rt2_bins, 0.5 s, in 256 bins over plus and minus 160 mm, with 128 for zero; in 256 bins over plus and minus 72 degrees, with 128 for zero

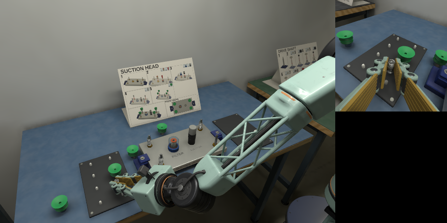R 1079 -419 52, 40 -76 -52, -88 -47 0, 17. Base. Camera 1161 93 707, -39 -72 -57, -88 47 1

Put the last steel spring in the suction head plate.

0 77 129 185 128 128 129 243 128 128 128
